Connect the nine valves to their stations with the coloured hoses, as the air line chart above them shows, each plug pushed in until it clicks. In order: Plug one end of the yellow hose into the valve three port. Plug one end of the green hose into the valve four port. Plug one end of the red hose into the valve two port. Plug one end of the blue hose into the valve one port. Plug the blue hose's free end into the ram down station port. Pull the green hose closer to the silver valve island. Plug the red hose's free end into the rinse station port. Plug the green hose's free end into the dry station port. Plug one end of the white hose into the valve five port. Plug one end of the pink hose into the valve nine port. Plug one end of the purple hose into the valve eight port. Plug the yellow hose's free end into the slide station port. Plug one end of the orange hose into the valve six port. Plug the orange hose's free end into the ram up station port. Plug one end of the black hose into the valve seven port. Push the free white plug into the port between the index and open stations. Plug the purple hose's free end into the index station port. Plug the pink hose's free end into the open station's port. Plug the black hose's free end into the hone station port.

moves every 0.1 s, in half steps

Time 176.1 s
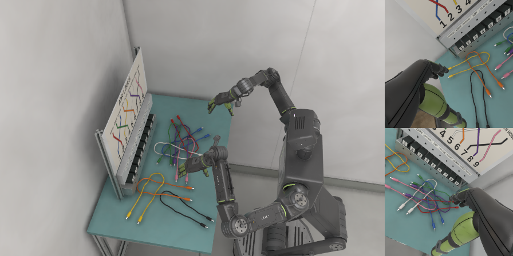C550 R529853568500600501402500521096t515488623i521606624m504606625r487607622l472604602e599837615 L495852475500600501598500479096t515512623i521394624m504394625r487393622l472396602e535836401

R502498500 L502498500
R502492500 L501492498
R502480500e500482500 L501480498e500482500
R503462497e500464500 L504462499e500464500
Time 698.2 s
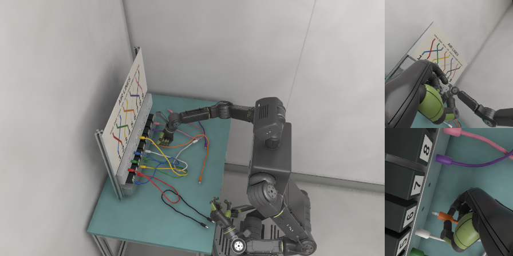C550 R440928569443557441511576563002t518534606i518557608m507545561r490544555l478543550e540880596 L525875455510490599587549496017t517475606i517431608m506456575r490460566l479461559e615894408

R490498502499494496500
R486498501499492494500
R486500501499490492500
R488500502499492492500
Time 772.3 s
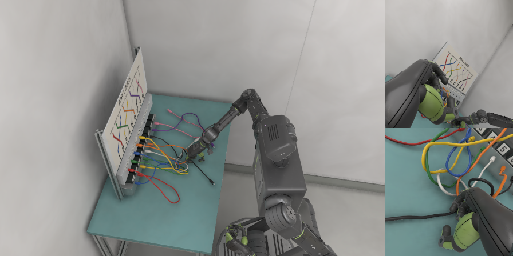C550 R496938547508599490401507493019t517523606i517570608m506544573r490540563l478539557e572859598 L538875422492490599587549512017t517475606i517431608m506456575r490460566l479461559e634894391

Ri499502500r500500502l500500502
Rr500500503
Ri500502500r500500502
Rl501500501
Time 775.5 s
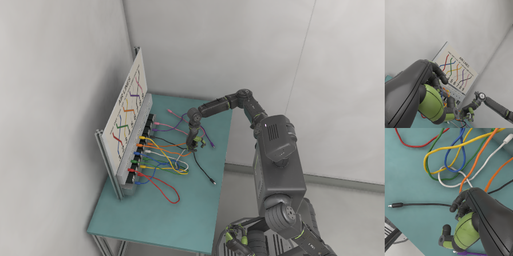C550 R503913552558578477419557486016t517525606i517569608m506544574r490540566l479539559e562859596 L538875422492490599587549512017t517475606i517431608m506456575r490460566l479461559e634894391

R526448474524490486500
R524450476528494506500
R520458482526498516500
R516466486522500518500
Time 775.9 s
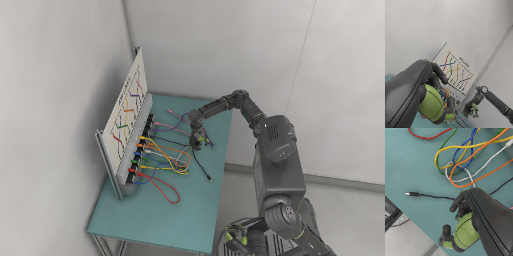C550 R508901547563578496422562494016t517525606i517569608m506544574r490540566l479539559e558857595 L538875422492490599587549512017t517475606i517431608m506456575r490460566l479461559e634894391

R512474490516500516500
R508482494510498514500
R502490496
R500496498502500502500
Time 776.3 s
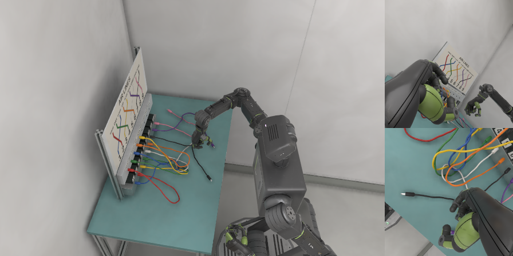C550 R510897546554584503416554498016t517525606i517569608m506544574r490540566l479539559e559855596 L538875422492490599587549512017t517475606i517431608m506456575r490460566l479461559e634894391

hold
hold
hold
B502494501
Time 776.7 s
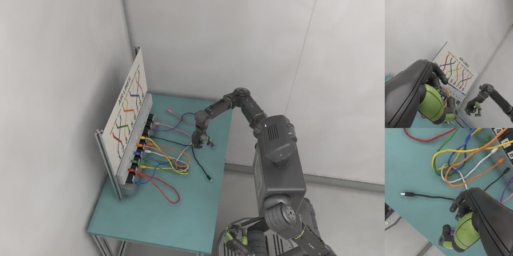C550 R510897546554584503416554498016t517525606i517569608m506544574r490540566l479539559e559855596 L538875422492490599587549512017t517475606i517431608m506456575r490460566l479461559e634894391

B505482504
B508470507
B510460509
B513452510
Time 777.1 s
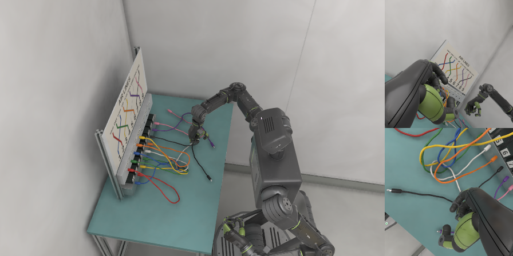C550 R505897558554584504416554497016t517525606i517569608m506544574r490540566l479539559e554855607 L535875434490490599586549513017t517475606i517431608m506456575r490460566l479461559e633894403

B514447511
B515446512
B514449512
B513454511
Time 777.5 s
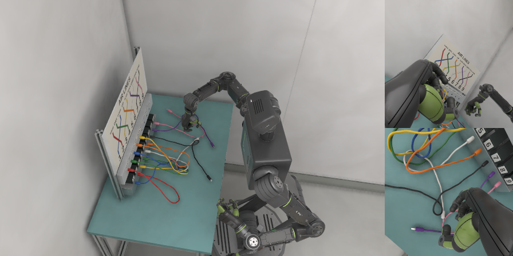C550 R495898579554584506416554493016t517525606i517569608m506544574r490540566l479539559e543855629 L530875456487490599586549516017t517475606i517431608m506456575r490460566l479461559e629894428

B510462509
B508471506
B505483503
hold
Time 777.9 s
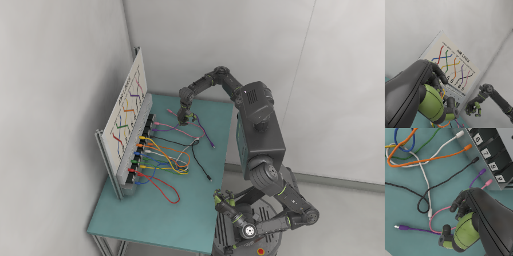C550 R490898588554584507416554492016t517525606i517569608m506544574r490540566l479539559e535855641 L527875466485490598586549518017t517475606i517431608m506456575r490460566l479461559e626894441

hold
hold
hold
hold
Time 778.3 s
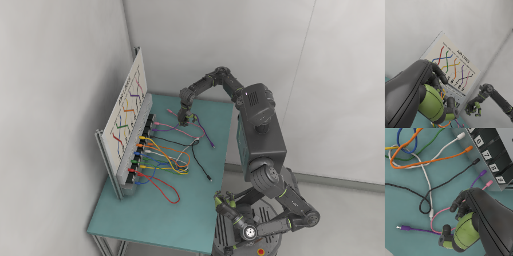C550 R490897586554584507416554492016t517525606i517569608m506544574r490540566l479539559e536855641 L527875465485490598585549518017t517475606i517431608m506456575r490460566l479461559e626894441

hold
hold
hold
hold
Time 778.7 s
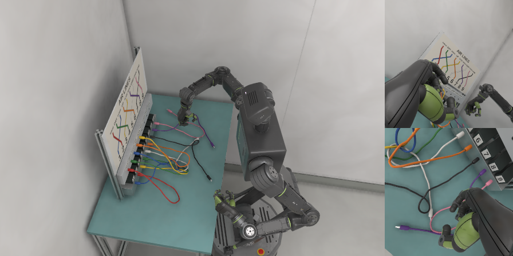C550 R490897587554584507416554492016t517525606i517569608m506544574r490540566l479539559e536855641 L527875465485490598585549518017t517475606i517431608m506456575r490460566l479461559e626894442

R500500496502492500500
R500504496502482502500
R502508496504474502500
R504510494504466502500
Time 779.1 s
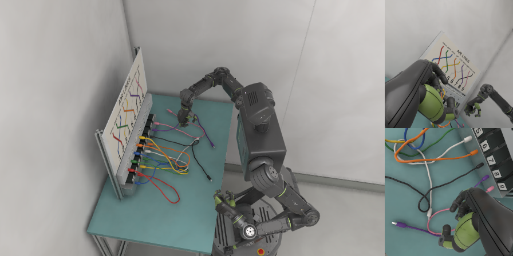C550 R491898587552584515417554483016t517525606i517569608m506544574r490540566l479539559e535856641 L527875465485490598586549518017t517475606i517431608m506456575r490460566l479461559e626894442

R503512492506458502500
R503514492506454504500
R505516490508446503500
R507518490508440501500
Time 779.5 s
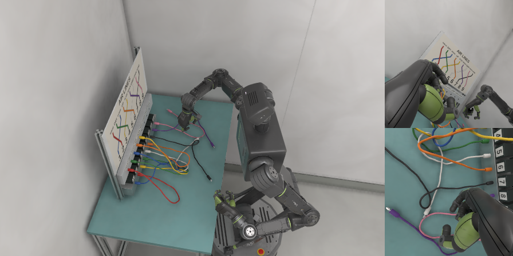C550 R491902586539584538429554454016t517525606i517569608m506544574r490540566l479539559e534858640 L527875465485490598585549518017t517475606i517431608m506456575r490460566l479461559e626894442

R507518490506438500500
R507520492506436498500
R507522492506436496500
R507522490504436494500
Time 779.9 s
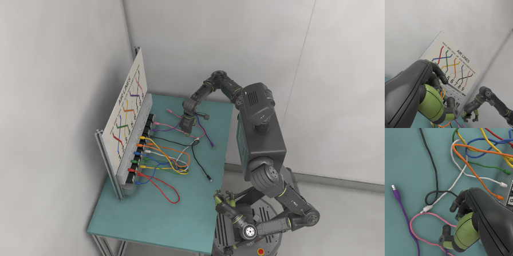C550 R492907585518581556459558429016t517525606i517569608m506544574r490540566l479539559e532860638 L527875465485490598585549518017t517475606i517431608m506456575r490460566l479461559e626894442

R509524491503436490500
R509524493501436490500
R506526494499436488500
R506526494497438484500
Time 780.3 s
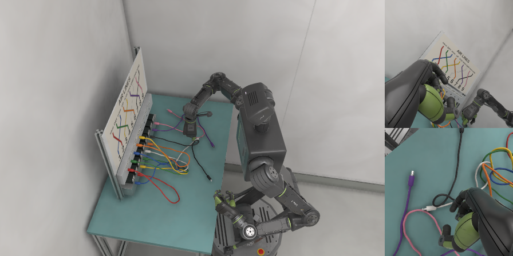C550 R493912584498580560496560420016t517525606i517569608m506544574r490540566l479539559e531863637 L527875465485490598585549518017t517475606i517431608m506456575r490460566l479461559e626894442

R506528494495444480500
R504532496491448477500
R502534496490456473500
R502532496490466471500
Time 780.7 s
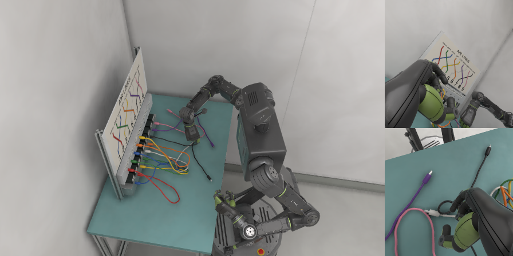C550 R494920583491585552541550424016t517525606i517569608m506544574r490540566l479539559e529866635 L527875465485490598585549518017t517475606i517431608m506456575r490460566l479461559e626894442

R500530498494474470500
R500528498498482472500
R500522498500488476500
R500516498501492482500
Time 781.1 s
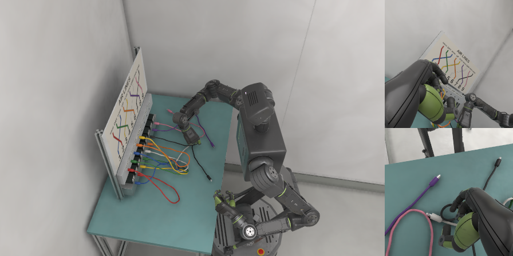C550 R494926583501587549558540429016t517525606i517569608m506544574r490540566l479539559e524871630 L527875465485490598586549518017t517475606i517431608m506456575r490460566l479461559e626894442

R500508498501496490500
hold
hold
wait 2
R498498500
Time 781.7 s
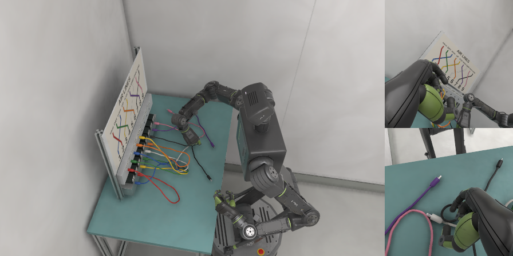C550 R494927583504587550561537430016t517525606i517569608m506544574r490540566l479539559e523872629 L527875465485490598586549518017t517475606i517431608m506456575r490460566l479461559e626894442

R500498502
hold
hold
hold
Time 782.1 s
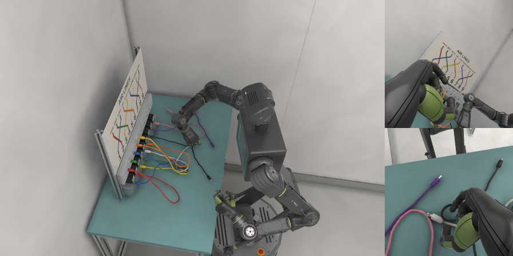C550 R494927583504587550561537430016t517525606i517569608m506544574r490540566l479539559e523872629 L527875465485490598586549518017t517475606i517431608m506456575r490460566l479461559e626894442

R502500504496500498500t500501500i500498499
R505502508490500495500t500505499i501494498m500500498r500500498l500500498
R511502513484502493500t500502500i500497499m501500500r500500499l501500500
R513504515480502493500t501506498i501494498m500500498r500500498l500500498
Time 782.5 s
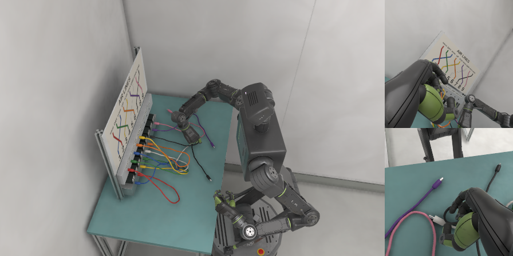C550 R496928585508590542562529427011t517528606i518565606m507543573r490540565l479539559e526871631 L527875465485490598586549518017t517475606i517431608m506456575r490460566l479461559e626894442

R513506517479502491500t500498501i499502501m500500502r500500501l500500501
R513506517477502490500
R513510517477504490500i499504502m500500502
R511514515479502491500
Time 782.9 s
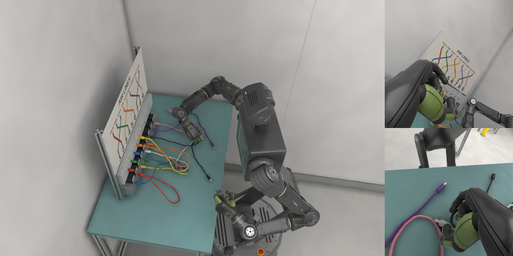C550 R500930588515595526562511422014t517526606i517567608m506543575r490540566l478539559e532869635 L527875465485490598585549518017t517475606i517431608m506456575r490460566l479461559e626894442

R507518509483502491500
R502524504486502493500
R498526500490500495500
R496524496494500496500
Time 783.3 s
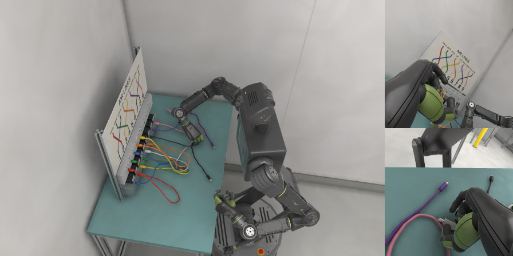C550 R500935589520597516562501421014t517526606i517568608m506543575r490540566l478539559e533870635 L527875465485490598585549518017t517475606i517431608m506456575r490460566l479461559e626894442

R489520489500500494500
R485514487506500494500
R485510487509498493500
R491512491507498492500
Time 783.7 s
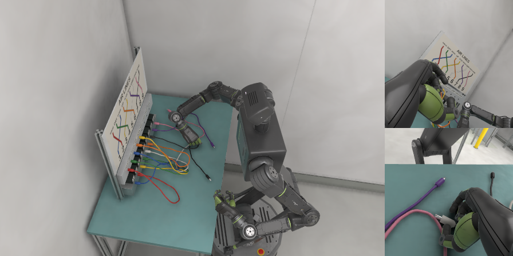C550 R498939586525595520562500422014t517526606i517568608m506543575r490540566l478539559e529874631 L527875465485490598586549518017t517475606i517431608m506456575r490460566l479461559e626894442

R496512496507500492500
R498508498
R500508498
R500508500500500498500t498500500e496498500
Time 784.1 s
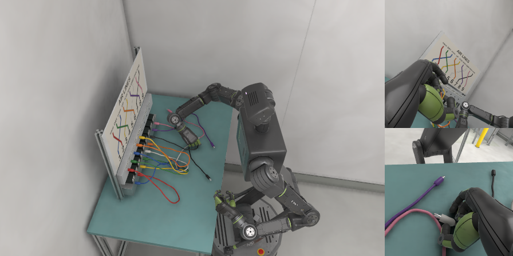C550 R497940586527594523562501422015t519526606i517568608m506543575r490540566l478539559e527876629 L527875465485490598585549518017t517475606i517431608m506456575r490460566l479461559e626894442

Rt497500500
hold
Rt498505501i501495500
R502504500
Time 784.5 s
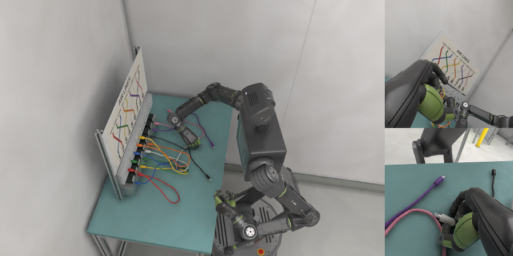C550 R497940586527593523562502421013t519527607i518566608m506543575r490540566l478539559e526875629 L527875465485490598585549518017t517475606i517431608m506456575r490460566l479461559e626894442

Ri501495500
R502504498t498499500i500495500
R502502498i500495500
Ri500495500
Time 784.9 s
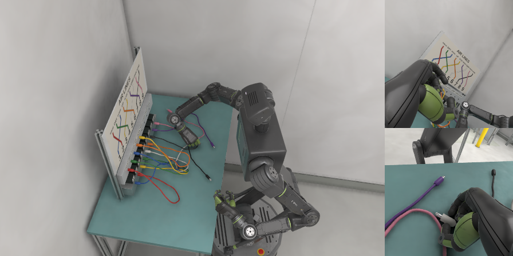C550 R497939586527593523562501421010t519527607i518561608m506543575r490540566l478539559e526875629 L527875465485490598585549518017t517475606i517431608m506456575r490460566l479461559e626894441

Ri501495500
Ri501494500
Ri501494500
Ri501494499
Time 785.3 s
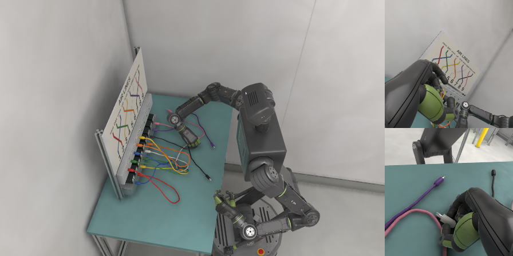C550 R497939586528593523562501421007t519526606i519554609m506543575r490540566l478539559e526875629 L527875465485490598585549518017t517475606i517431608m506456575r490460566l479461559e626894441

Rt499501500i500498499
Rt500512496i502490493m500500498r500500499l501500499
Rt501522490i504482485m500500497r500500497l501500497
R502496498t502528485i506477480m500500497
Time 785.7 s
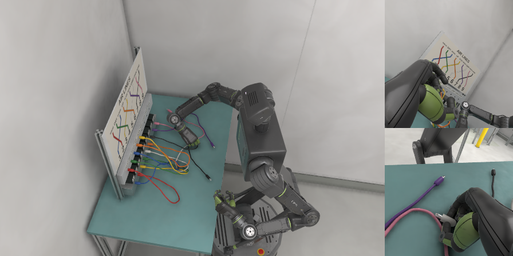C550 R497939587528593523562501421003t519531606i519554608m507543572r490540564l479539557e526875629 L527875465485490598586549518017t517475606i517431608m506456575r490460566l479461559e626894441

R502488498t502527484i506476479m500500497r500500497
R502474498i507474478m500500497r500500497l500500498
R500462498t503526482i507473477m500500497l500500498
R500456500m500500497r500500497l500501498
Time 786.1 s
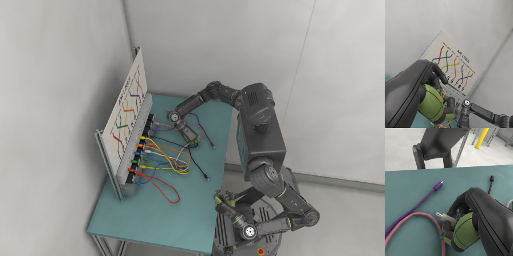C550 R497933586528593522562500422001t519533607i518555610m507544569r490540561l479540555e526874630 L527875465485490598586549518017t517475606i517431608m506456575r490460566l479461559e626894441

R502452500
R500456500t502525482i507472476m500500497r500501497l500501498
R500464500
R500480498m500500497l500501498
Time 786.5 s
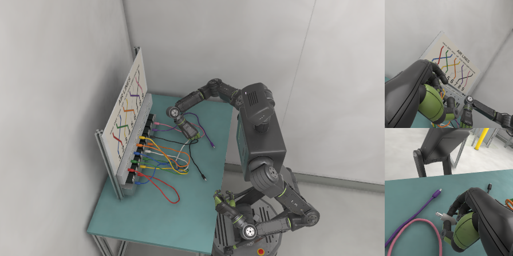C550 R497925586528593522562500421001t519534607i518555610m507544566r490541558l478541553e527870632 L527875465485490598586549518017t517475606i517431608m506456575r490460566l479461559e626894441

Rr499501498l500501498
R500498498
Rm500501498r500501499
hold
Rm500501499r500502499
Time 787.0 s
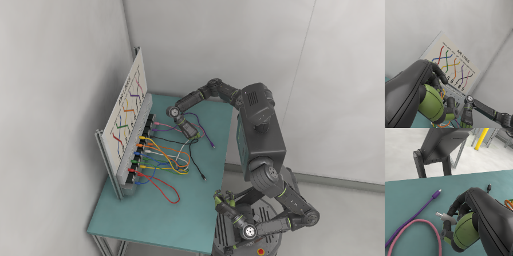C550 R497925586528593522562500421001t519534607i518555610m507544563r490542556l478542551e527870632 L527875465485490598586549518017t517475606i517431608m506456575r490460566l479461559e626894441

R498492498504506504500
R496486498509514509500
R494480498513520511500
R494476498517526513500
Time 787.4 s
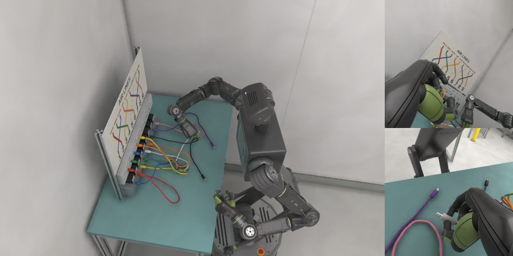C550 R497923586525593525554508416002t519534607i518555610m507545563r490543555l478542551e528868634 L527875465485490598586549518017t517475606i517431608m506456575r490460566l479461559e626894441

R492468497521532515500
R492462497523538516500
R490458497525542516500
R488454495527546514500
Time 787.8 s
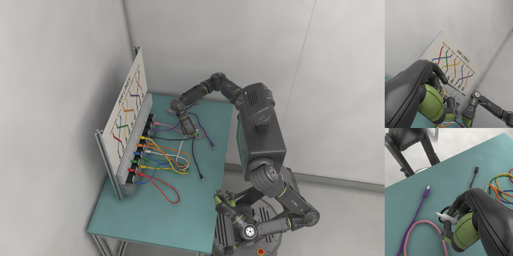C550 R495915586523591535528528408002t519534607i518556610m507545563r490543555l478542551e531863637 L527875465485490598585549518017t517475606i517431608m506456575r490460566l479461559e626894441

R486454495527552512500
R484454495525556512500
R484456495521558509500
R482460495520560507500
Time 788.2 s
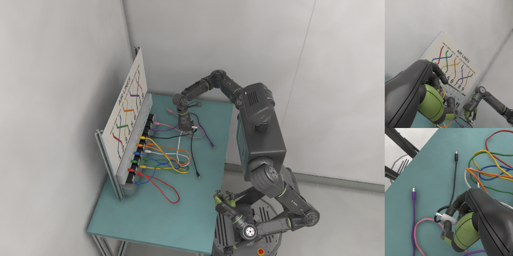C550 R492905586531586541487546412002t518534607i518556610m507545563r490543555l478542551e531859638 L527875465485490598585549518017t517475606i517431608m506456575r490460566l479461559e626894441

R480466495516562505500
R478468495512564507500
R476472494508564505500t503525481i507471475
R474476494506564504500
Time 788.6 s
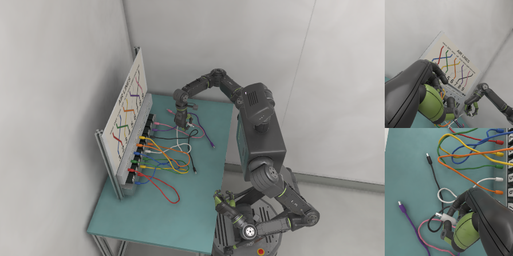C550 R487898584545584530447552433001t518534607i518556610m507545563r490543555l478542551e530857638 L527875465485490598586549518017t517475606i517431608m506456575r490460566l479461559e626894441

R474480492506566504500e496488500
R472484494504566502500
R472490496502564502500
R472492496502566502500
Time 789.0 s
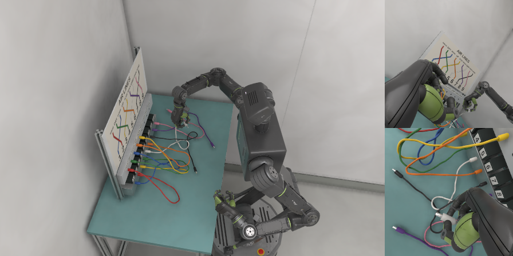C550 R482895583553585508421552468001t518534607i519556610m507545563r490543555l478542551e529855638 L527875465485490598586549518017t517475606i517431608m506456575r490460566l479461559e626894442

R472494496500566502500
R472496496500564502500
R472496496500564504500
R472496496500564504500
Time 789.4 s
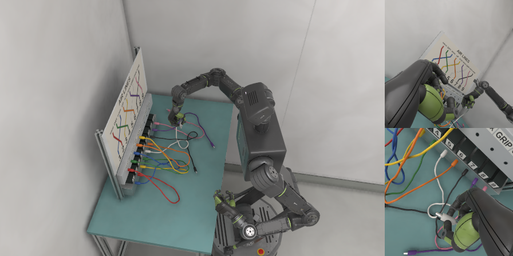C550 R476894581548586482414550509001t518534607i518556610m507545563r490543555l478542551e529855638 L527875465485490598586549518017t517475606i517431608m506456575r490460566l479461559e626894442

R474500498498564504500
R474500498496564504500
R474500500494566504500
R474500500492566503500
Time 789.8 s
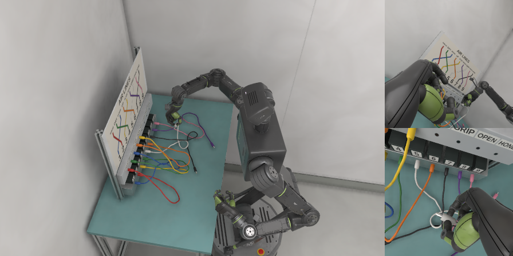C550 R469894580532586459427549547001t518534607i518556610m507545563r490543555l478542551e529856638 L527875465485490598586549518017t517475606i517431608m506456575r490460566l479461559e626894442

R474502502492564503500
R472500500490564505500
R472500500486564505500
R472502502484562505500e502502500
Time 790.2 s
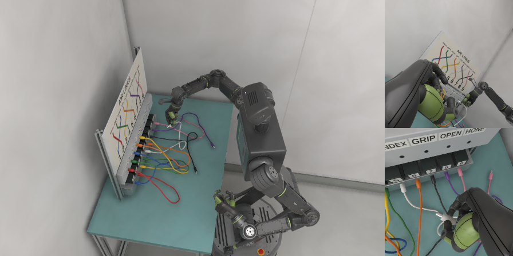C550 R462895580505582443454552572001t518534607i518556610m507545563r490543555l478542551e529858638 L527875465485490598586549518017t517475606i517431608m506456575r490460566l479461559e626894442

R470502502482562505500e500502500
R468500502480562505500
R468502502478560505500
R466502504478558505500
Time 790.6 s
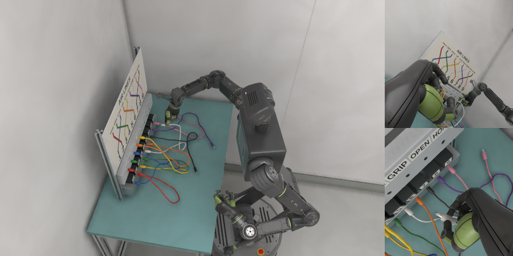C550 R454895581473572436487563577001t518534607i518556610m507545563r490543555l478542551e529859637 L527875465485490598586549518017t517475606i517431608m506456575r490460566l479461559e626894441

R464502504478552507500
R462502503478544507500
R460504503480536505500
R458502505486528505500
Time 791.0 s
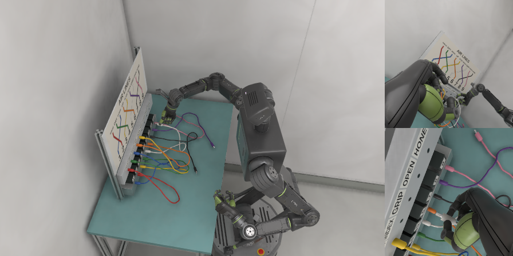C550 R445896582449560439509575566001t518534607i518556610m507545563r490543555l478542551e528863636 L527875465485490598586549518017t517475606i517431608m506456575r490460566l479461559e626894441

R460502503494516506500
R466502502500506504500
R480500501
R494498500
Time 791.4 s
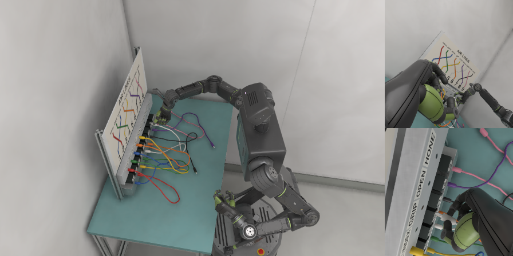C550 R437896583443557441512577563001t518534607i518556610m507545563r490543555l478542551e525865633 L527875465485490598586549518017t517475606i517431608m506456575r490460566l479461559e626894442

hold
hold
hold
hold
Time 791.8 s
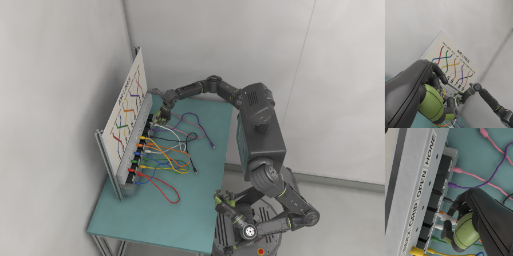C550 R437896583443557441512577563001t518534607i518556610m507545563r490543555l478542551e525865633 L527875465485490598586549518017t517475606i517431608m506456575r490460566l479461559e626894442

hold
hold
R496498500500498498500
R490498503498494494500
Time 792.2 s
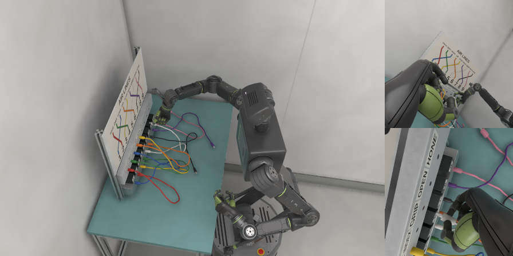C550 R437896583444558440512577563001t518534607i518556610m507545563r490543555l478542551e524865633 L527875465485490598586549518017t517475606i517431608m506456575r490460566l479461559e626894442

R486500503499490492500
R484500505499490492500
R484500505499490492500
R486498505498490494500
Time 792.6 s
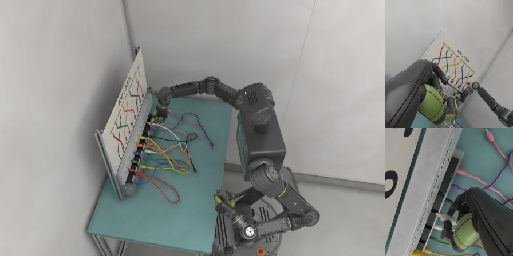C550 R434897584452560436512577563001t518534607i518556610m507545563r490543555l478542551e521865631 L527875465485490598586549518017t517475606i517431608m506456575r490460566l479461559e626894442

R488498503498490494500
R490498501500492494500
R494498500
hold
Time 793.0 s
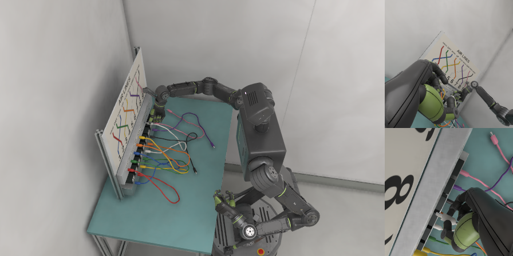C550 R432897585458561433511577563001t518534607i518556610m507545563r490543555l478542551e518865629 L527875465485490598586549518017t517475606i517431608m506456575r490460566l479461559e626894442

R502498498500500500500
R502498498
R500498500
hold
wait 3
